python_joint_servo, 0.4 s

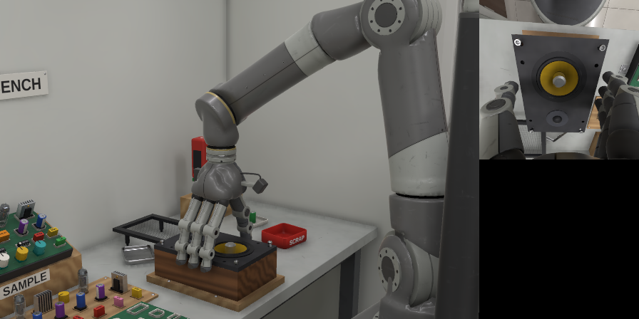R joints 32 7 36 117 -23 68 -111, 489 17 886, -1 1 -100, -14 99 1, 152, tips 0 -91 176, 30 89 178, 0 89 178, -30 89 178. Torso joints 573. Base. Camera -342 869 1341, 66 -72 -23, -74 -68 1
arm.servo_j([0.553, 0.121, 0.620, 2.036, -0.395, 1.190, -1.932])
arm.gripper.move(0.152)
arm.move_thumb(0.000, -0.091, 0.176)
arm.move_index(0.030, 0.089, 0.178)
arm.move_middle(0.000, 0.089, 0.178)
arm.move_ring(-0.030, 0.089, 0.178)
torso.move(0.573)
base.move(0.000, 0.000, 0.000)

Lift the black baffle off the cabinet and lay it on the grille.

arm.servo_j([0.553, 0.120, 0.620, 2.038, -0.393, 1.186, -1.931])
arm.gripper.move(0.131)
arm.move_thumb(0.000, -0.078, 0.176)
arm.move_index(0.030, 0.075, 0.178)
arm.move_middle(0.000, 0.075, 0.178)
arm.move_ring(-0.030, 0.075, 0.178)
